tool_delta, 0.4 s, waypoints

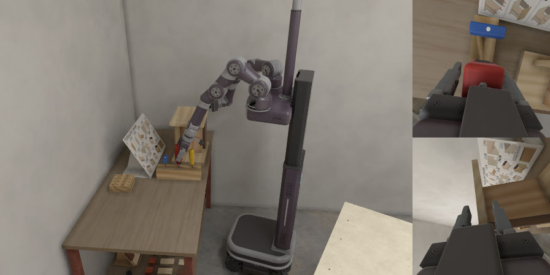R -28 864 2182, -84 1 -55, 0 100 2, 46. L -163 995 1714, -40 92 2, 9 1 100, 80. Base. Camera 1908, 0 45 89, 100 0 0

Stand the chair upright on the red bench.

R500500500 L522500360 B500500500
